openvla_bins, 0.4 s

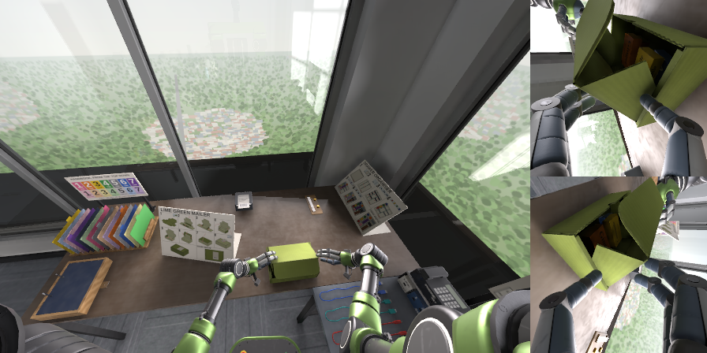R 281 399 875, -86 12 50, -43 -69 -58, 51, tips 0 -32 145, 12 44 147, -12 29 146. L 29 414 880, 84 -5 53, -33 73 60, 62, tips 0 39 145, 12 -40 147, -12 -41 146. Base. Camera 1030, 0 -73 -69

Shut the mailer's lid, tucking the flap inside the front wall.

116 126 86 107 177 139 71 128 135 126 128 122 127 128 122 127 128 128 128 128 128 128 144 128 130 129 128 128 128 128 128 128 128 128 128
